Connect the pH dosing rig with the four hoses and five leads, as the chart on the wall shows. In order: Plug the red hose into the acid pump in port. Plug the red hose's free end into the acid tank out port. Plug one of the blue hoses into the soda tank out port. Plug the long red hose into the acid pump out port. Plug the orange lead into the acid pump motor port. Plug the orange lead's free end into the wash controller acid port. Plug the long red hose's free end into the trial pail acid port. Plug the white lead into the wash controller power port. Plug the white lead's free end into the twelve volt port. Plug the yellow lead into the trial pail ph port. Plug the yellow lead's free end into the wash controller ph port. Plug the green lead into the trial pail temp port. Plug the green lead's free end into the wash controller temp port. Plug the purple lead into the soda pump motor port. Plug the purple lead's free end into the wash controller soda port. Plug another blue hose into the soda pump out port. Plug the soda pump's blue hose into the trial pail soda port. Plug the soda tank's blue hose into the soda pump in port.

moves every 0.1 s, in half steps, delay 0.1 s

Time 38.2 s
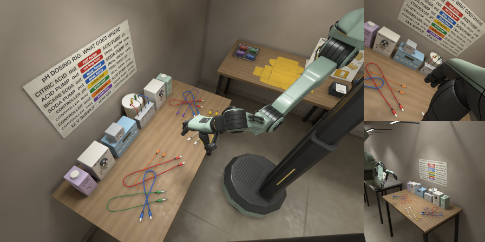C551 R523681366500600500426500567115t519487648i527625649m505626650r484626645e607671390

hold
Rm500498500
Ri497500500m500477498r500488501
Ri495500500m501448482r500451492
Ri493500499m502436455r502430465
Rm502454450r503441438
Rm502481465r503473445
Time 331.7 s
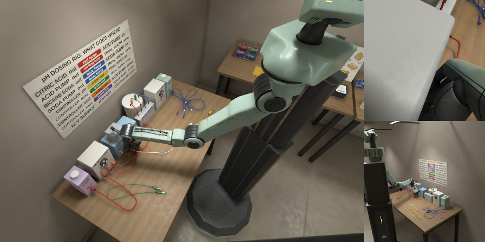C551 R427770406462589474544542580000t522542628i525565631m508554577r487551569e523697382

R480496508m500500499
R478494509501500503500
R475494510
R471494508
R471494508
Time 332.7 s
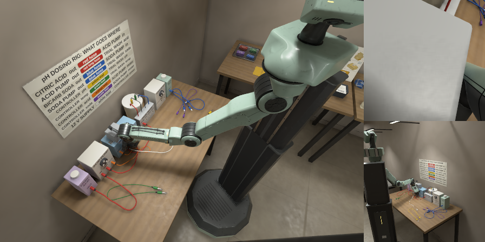C551 R424770408462589475544542579000t517543628i525566632m508554576r487551568e519694383

R503498499t500501500i500498500
R503498499t499500500i498500500
Rt499499500i497501500
Ri499501499
Rt501498499i500501499
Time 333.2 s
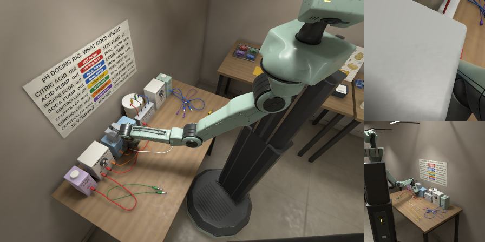C551 R424769408461588475543542580000t517542629i525567633m508554576r487551568e522696383

R503502499t500495499i499504499
Rt502492500i498511498m500499506r500498505
Rt503492501i498512499m500498509r500497508
Rt503496501i499507499m500498509r500497508
R504494500t502499501i500501500m500500507r500499506
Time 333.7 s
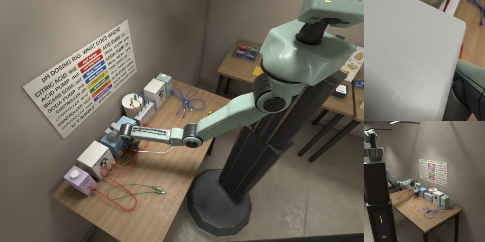C551 R425770408461588475543542580013t520533628i523579631m508552583r487549574e522696383

R513482500t501502500m500501505r500500504
R523472502
R539466499t501501500
R546464496r500500501
R543468495
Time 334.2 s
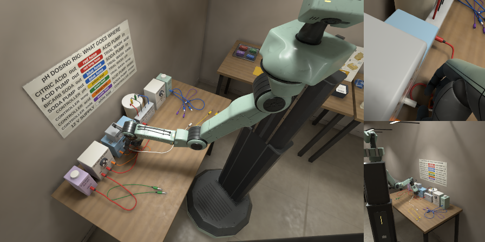C551 R433762408461588475543542580012t522535629i523578631m508553589r487548579e530702382

R539476498498504499500
R541484505496514500500
R551486513492524504500
R571484520488536504500
R591482525487546506500
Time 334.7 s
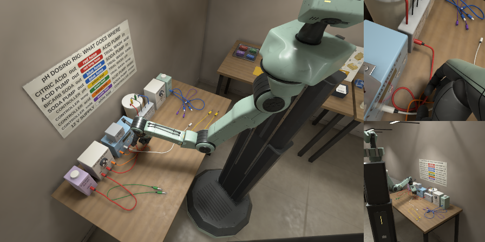C551 R447756410454586478556547568012t522535629i523578631m508553589r487548580e542708382

R601482531488552508500
R605486539490556509500
R604490547497558507500
R600494552505558504500
R596498557508558501500
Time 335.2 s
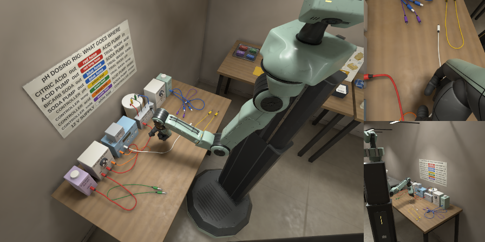C551 R472752421441581498576556533012t522535629i523578631m508553589r487548580e559714382

R594504563509556499500
R593512567508554496500
R588522567507550494500
R584532566502544494500
R574538560497536497500
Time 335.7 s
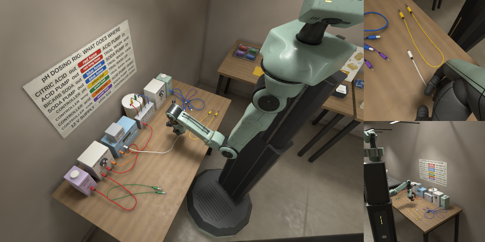C551 R498756440450581531584554496012t522535629i523578631m508553589r487548580e571716380

R559538548496528499500
R541534532496520499500
R522528517499510497500
R508522507501504498500
R502512501
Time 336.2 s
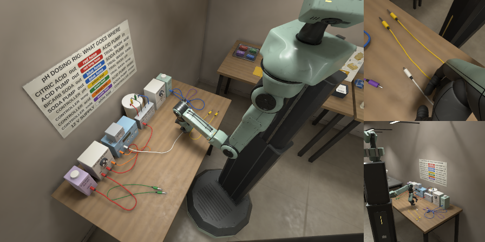C551 R510765450458583537582552478012t522535629i523578631m508553589r487548580e574716380

hold
hold
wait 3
R499498502
hold
hold
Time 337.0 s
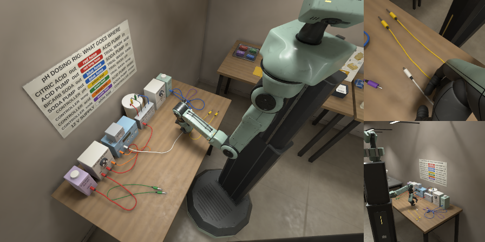C551 R510765450458583538582552478012t522535629i523578631m508553589r487548580e574716380

hold
R500492500e500492500
R500478500e500478500
R500470500e500470500
R500474500e500472500
R500486500e500484500
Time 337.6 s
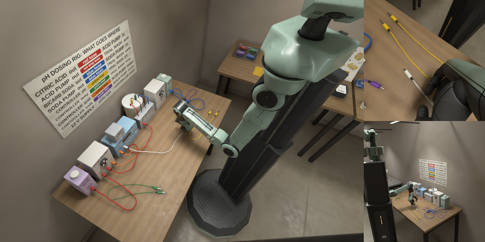C551 R510761450458583538582552478012t522535629i523578631m508553589r487548580e574711381

hold
hold
hold
hold
R509512505496504492500
R516526514492508486500
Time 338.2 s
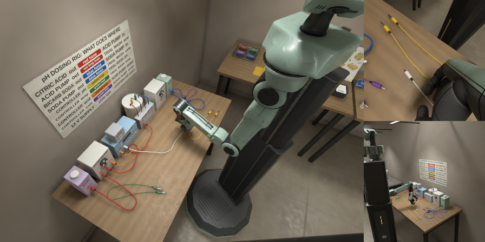C551 R510760450458583538582552478012t522535629i523578631m508553589r487548580e574710381

R520538531492512482500
R527542542494514476500
R534536545490516469500
R537526537485518465500
R533516527484518468500
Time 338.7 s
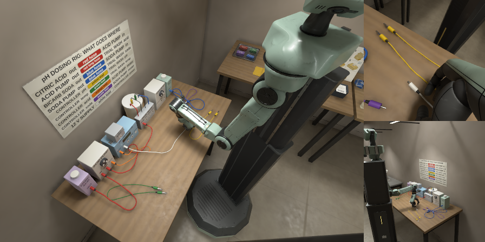C551 R517770459480592535588533465012t522535629i523578631m508553589r487548580e565708390

R522512515488514476500
R513518505492508486500
R504526500
R501530498
R500530500
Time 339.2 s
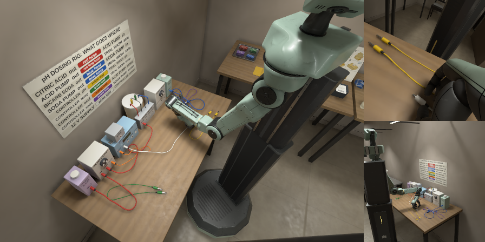C551 R524775463501596527588512453012t522535629i523578631m508553589r487548580e556704400

R497518503
R493506506
R492504505
R492508505
hold
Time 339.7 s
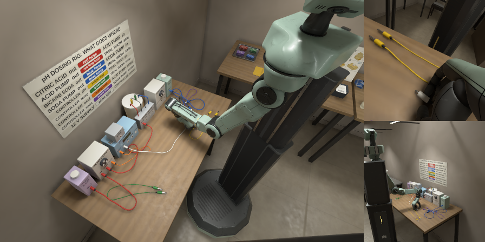C551 R522780464501596527588512453012t522535629i523578631m508553589r487548580e553702402

hold
hold
R499504497t500503500i500497501
R498504495t500504500i500496501
Rt500504500i500496501
Ri500495501
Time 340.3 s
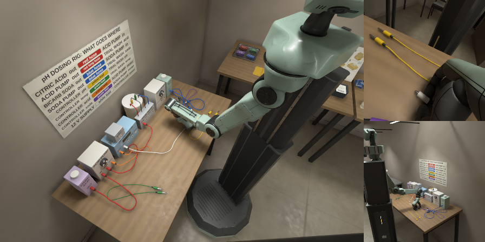C551 R522781463501596527588512453007t522537629i524575630m508553589r487548580e553702402

R498504499t500502500i501495500
Ri501495500
Rt500502500i501495501
Rt500503500i500496501
Rt500501499i500499500
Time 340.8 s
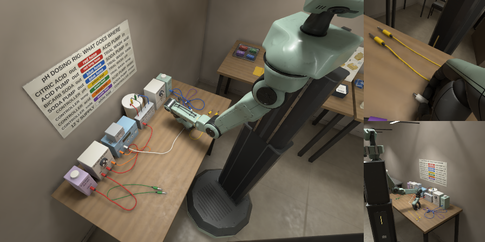C551 R522781463501596527588512453001t522540629i525568630m508553589r487548580e553702402

Rt501506496i501496496m500500497r500501497
R500500500t502511494i502491494m500500496r500500496
R500482500i501492495
R501466498t501508497i501492497m500500496r500500497
R491466495503494503500t500504499i500496498m500500496r500500497
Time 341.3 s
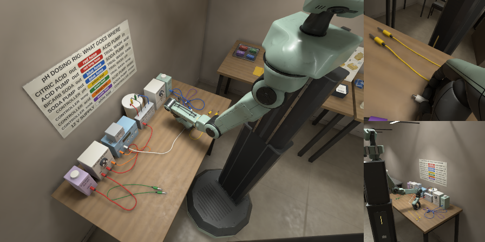C551 R522779463501596527588512453000t523542627i525567629m508553586r487548576e553703402

R476474489504484506500t501505499i501495498m500500496r500500497
R454480481507468511500t501504499i501496498m500500496r500501497
R434482471509454516500t501503499i501497498m500500496r500501497
R418480461509444521500i501496498r500501497
R407476451506436524500m500501497r500501497
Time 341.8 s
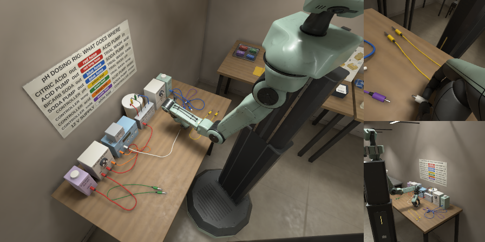C551 R511772459486594530594522475000t522542628i525567630m508553579r487549571e557706394

R407468440501438520500t501504498
R412462433499442515500t501505498i501495497m500501498r500501498
R416456428498448510500t501506498i501494497r500502499
R422454424498452506500t501507497i501493496
R422450422499454502500i501492496
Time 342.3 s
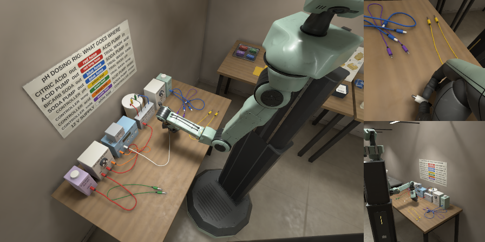C551 R486762441459590515589536528000t522542628i525567630m508554576r487551568e561708384

R422448422499456502500
R424450423497456501500t501508497i501491495
R424450425497454501500
R422450424497452503500
R421452426496450505500
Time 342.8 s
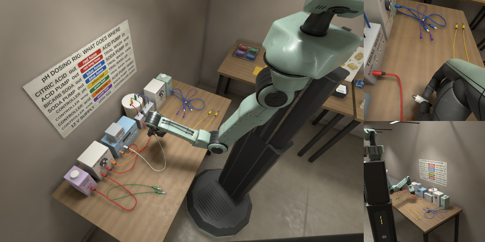C551 R464748419456590495568537563000t522542628i525567630m508554576r487552568e553706381

R425458433494452504500t501507497
R432464443494456504500t501508497
R445474458496466505500
R459490474497478503500
R473510492497490501500
